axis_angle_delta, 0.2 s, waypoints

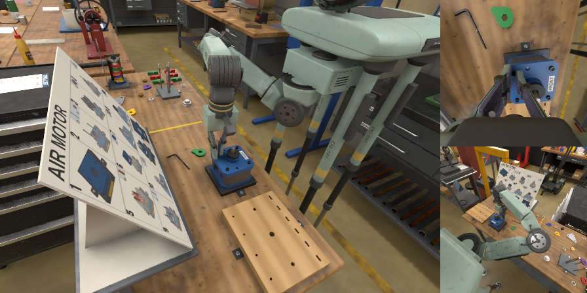R 557 55 80, 0 -1 -100, -99 13 0, 8. Base. Camera 812 504 524, -39 -66 -64, -89 46 7

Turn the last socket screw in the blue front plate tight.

position: 0.4 0.0 0.0; rotation: 0.01 0.00 -1.00 31.1; gripper: 0.6
